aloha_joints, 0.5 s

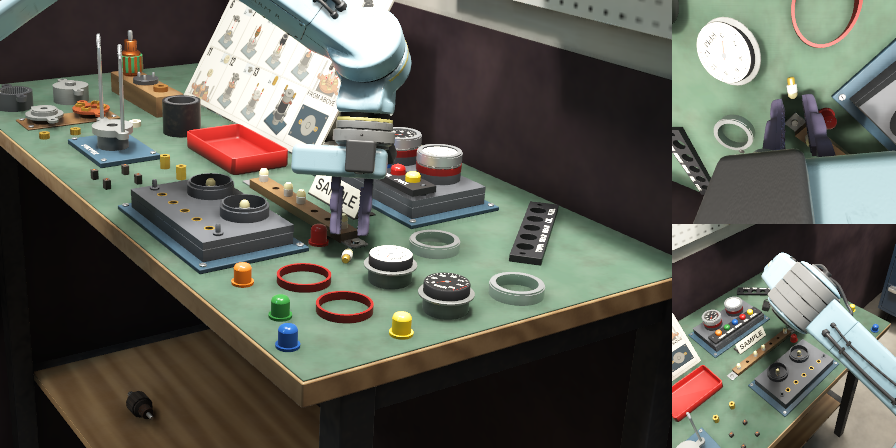R joints -13 56 -47 85 5 69 76, 596 -178 40, -20 -24 -95, -78 63 0, 19. Torso joints 502. Camera -80 -1146 496, 52 78 -36, 84 -55 3
[-0.235, 0.982, -0.822, 1.484, 0.086, 1.211, 1.326, 0.26, 0.502]

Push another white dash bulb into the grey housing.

[-0.227, 1.021, -0.817, 1.495, 0.131, 1.184, 1.371, 0.26, 0.502]
